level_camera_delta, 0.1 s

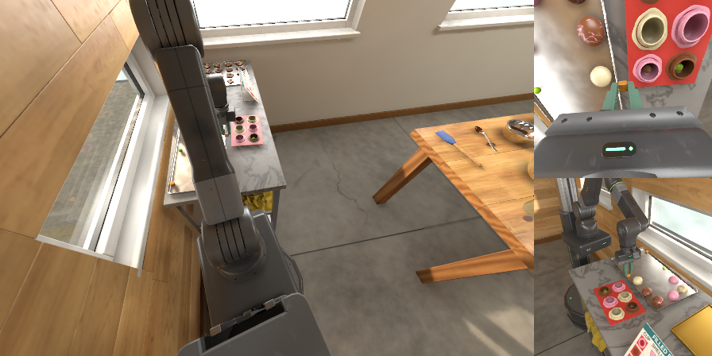R -193 607 681, 0 100 -1, 99 0 11, 16. Base. Camera 692, 0 83 56, 100 0 0

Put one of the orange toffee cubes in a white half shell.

R525502544500500500498 B500500500
